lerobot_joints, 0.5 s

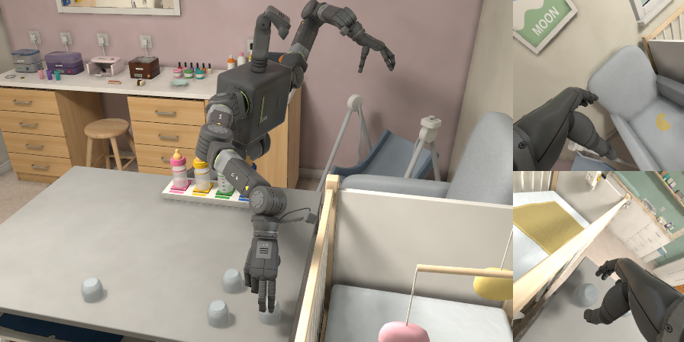R joints 108 60 -114 39 77 -57 52, 564 -721 71, 1 0 -100, 44 -90 0, 70, tips 15 4 124, 24 89 125, 6 89 125, -10 40 66, -21 39 60. L joints 19 129 26 126 102 -67 63, 401 287 347, 17 4 -98, -96 -20 -17, 96, tips 15 12 123, 21 -106 124, 4 -106 125, -13 -107 122, -28 -104 102. Torso joints 187. Base. Camera 1014 -1411 848, -50 72 -47, 83 56 -2
{"right_j1.pos": 107.8, "right_j2.pos": 60.2, "right_j3.pos": -114.2, "right_j4.pos": 39.3, "right_j5.pos": 77.2, "right_j6.pos": -56.7, "right_j7.pos": 51.8, "right_grip.pos": 73, "right_thumb_x.pos": 15.0, "right_thumb_y.pos": 4.0, "right_thumb_z.pos": 124.1, "right_index_x.pos": 23.9, "right_index_y.pos": 89.1, "right_index_z.pos": 125.3, "right_middle_x.pos": 5.9, "right_middle_y.pos": 89.4, "right_middle_z.pos": 124.8, "right_ring_x.pos": -9.7, "right_ring_y.pos": 40.0, "right_ring_z.pos": 66.0, "right_little_x.pos": -21.4, "right_little_y.pos": 38.6, "right_little_z.pos": 59.8, "left_j1.pos": 19.4, "left_j2.pos": 129.5, "left_j3.pos": 26.2, "left_j4.pos": 125.8, "left_j5.pos": 102.4, "left_j6.pos": -66.6, "left_j7.pos": 62.7, "left_grip.pos": 100, "left_thumb_x.pos": 15.0, "left_thumb_y.pos": 12.0, "left_thumb_z.pos": 123.1, "left_index_x.pos": 21.1, "left_index_y.pos": -105.6, "left_index_z.pos": 124.2, "left_middle_x.pos": 4.0, "left_middle_y.pos": -106.2, "left_middle_z.pos": 125.3, "left_ring_x.pos": -12.6, "left_ring_y.pos": -106.9, "left_ring_z.pos": 121.5, "left_little_x.pos": -28.2, "left_little_y.pos": -104.4, "left_little_z.pos": 102.2, "t1.pos": 186.9, "forward.pos": 0.0, "left.pos": 0.0, "turn_left.pos": 0.0}

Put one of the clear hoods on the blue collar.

{"right_j1.pos": 102.5, "right_j2.pos": 58.3, "right_j3.pos": -117.5, "right_j4.pos": 36.3, "right_j5.pos": 81.9, "right_j6.pos": -51.1, "right_j7.pos": 52.7, "right_grip.pos": 52, "right_thumb_x.pos": 15.1, "right_thumb_y.pos": 15.0, "right_thumb_z.pos": 124.0, "right_index_x.pos": 23.8, "right_index_y.pos": 78.6, "right_index_z.pos": 125.3, "right_middle_x.pos": 5.9, "right_middle_y.pos": 79.4, "right_middle_z.pos": 124.8, "right_ring_x.pos": -9.8, "right_ring_y.pos": 40.0, "right_ring_z.pos": 65.6, "right_little_x.pos": -20.8, "right_little_y.pos": 38.7, "right_little_z.pos": 59.7, "left_j1.pos": 19.6, "left_j2.pos": 129.5, "left_j3.pos": 26.2, "left_j4.pos": 125.7, "left_j5.pos": 102.5, "left_j6.pos": -66.7, "left_j7.pos": 62.6, "left_grip.pos": 100, "left_thumb_x.pos": 15.0, "left_thumb_y.pos": 12.0, "left_thumb_z.pos": 123.1, "left_index_x.pos": 21.1, "left_index_y.pos": -105.6, "left_index_z.pos": 124.2, "left_middle_x.pos": 4.0, "left_middle_y.pos": -106.2, "left_middle_z.pos": 125.3, "left_ring_x.pos": -12.6, "left_ring_y.pos": -106.9, "left_ring_z.pos": 121.5, "left_little_x.pos": -28.2, "left_little_y.pos": -104.4, "left_little_z.pos": 102.2, "t1.pos": 186.2, "forward.pos": 0.0, "left.pos": 0.0, "turn_left.pos": 0.0}
